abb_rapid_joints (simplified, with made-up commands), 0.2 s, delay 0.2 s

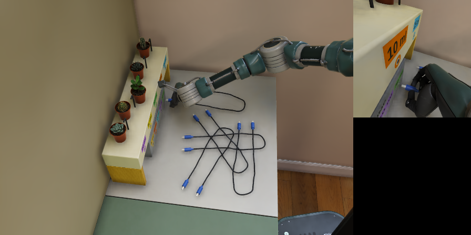R joints 41 49 -57 61 22 -73 140, 579 -525 30, 40 -12 -91, -33 -94 -2, 2, tips 17 34 106, 19 57 108, 6 45 63, -10 42 56, -22 42 51. Torso joints 791. Base. Camera 633 421 1134, -4 -61 -79, -99 14 -5
MoveAbsJ [41.3,49.2,-57.0,61.0,21.7,-73.4,139.6], v10, fine, tool0;
g_MoveTo 1.9;
Set_thumb [17.4,34.2,106.0];
Set_index [18.7,56.9,107.6];
Set_middle [6.4,45.3,62.9];
Set_ring [-10.0,42.5,56.2];
Set_little [-21.7,41.9,51.2];
Set_torso [791.2];
Set_base [0.0,0.0,0.0];

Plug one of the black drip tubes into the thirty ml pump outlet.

MoveAbsJ [43.5,46.7,-56.8,55.9,21.4,-72.3,137.6], v150, fine, tool0;
g_MoveTo 0.0;
Set_thumb [18.6,42.4,101.5];
Set_index [20.4,47.6,102.4];
Set_middle [6.4,44.6,62.5];
Set_ring [-10.4,42.0,56.7];
Set_little [-21.1,41.1,51.9];
Set_base [0.1,-0.1,0.0];
